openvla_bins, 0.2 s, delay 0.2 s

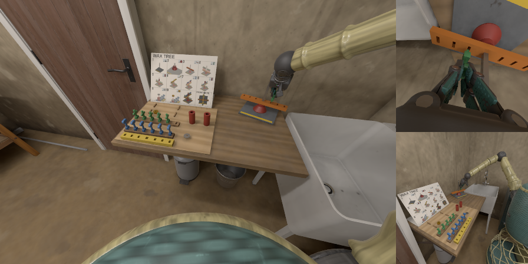R 423 -218 716, 36 18 92, -83 -38 40, 7. Base. Camera 477, 0 -72 -69

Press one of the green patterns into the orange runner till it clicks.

127 128 128 128 128 128 0 128 128 128
